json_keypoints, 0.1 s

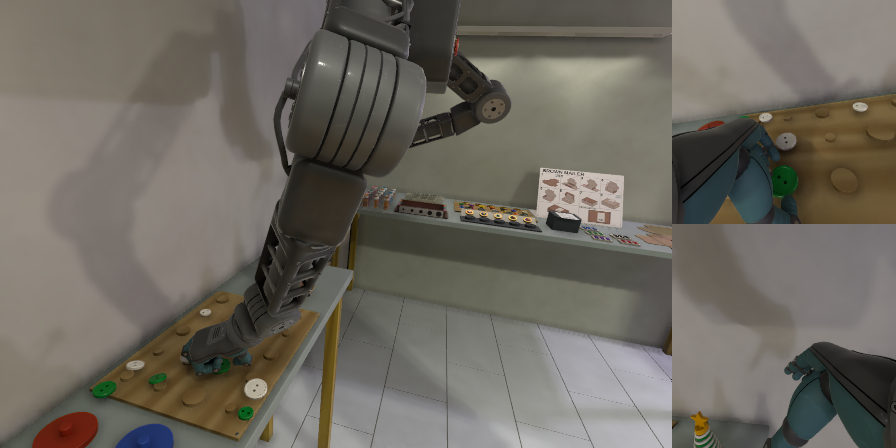R 259 -304 266, 31 52 -79, 95 -20 24, 96, tips 15 -12 123, 21 106 124, 4 106 125, -13 107 122. L 249 313 10, 11 -33 -94, -94 -33 0, 30, tips 16 -16 107, 16 -78 108, 6 -43 74, -10 -40 66. Base. Camera -83 799 479, 24 -92 -30, -96 -27 7
{"right": {"points": [221.9, -366.8, 361.2, 203.9, -292.3, 252.1, 314.1, -315.6, 279.7], "thumb": [14.9, -12.0, 123.1], "index": [21.1, 105.7, 124.2], "middle": [3.9, 106.3, 125.3], "ring": [-12.5, 106.7, 121.6]}, "left": {"points": [236.0, 352.1, 122.7, 225.6, 304.8, 10.1, 273.0, 321.4, 10.0], "thumb": [16.0, -15.6, 107.1], "index": [16.1, -78.4, 107.6], "middle": [6.2, -43.3, 74.2], "ring": [-10.0, -40.1, 65.6]}, "base": [0.0, 0.0, 0.000]}

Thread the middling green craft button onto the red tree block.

{"right": {"points": [221.6, -366.5, 361.0, 203.6, -291.9, 252.0, 313.8, -315.2, 279.5]}, "left": {"points": [236.0, 352.0, 116.8, 225.6, 304.7, 4.1, 273.0, 321.5, 4.0], "thumb": [15.6, -16.1, 106.9], "index": [15.4, -78.5, 107.5], "middle": [6.2, -43.3, 74.3], "ring": [-10.0, -39.8, 65.7]}, "base": [0.0, -0.1, 0.000]}
